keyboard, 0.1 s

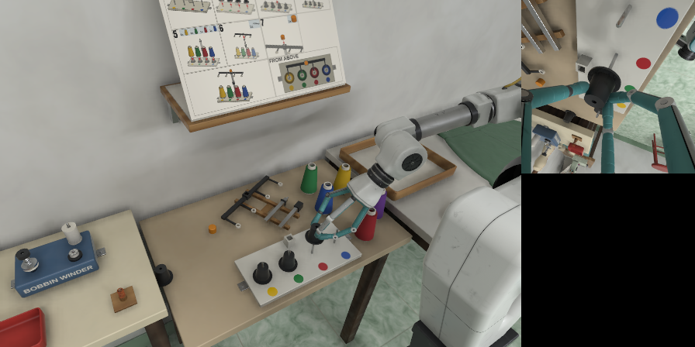R 167 674 587, -57 81 -12, 24 2 -97, 18, tips 0 -35 199, 4 4 199, -5 2 199. Camera 787, 1 63 78, 100 -2 0

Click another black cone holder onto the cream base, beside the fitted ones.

> f2 x15
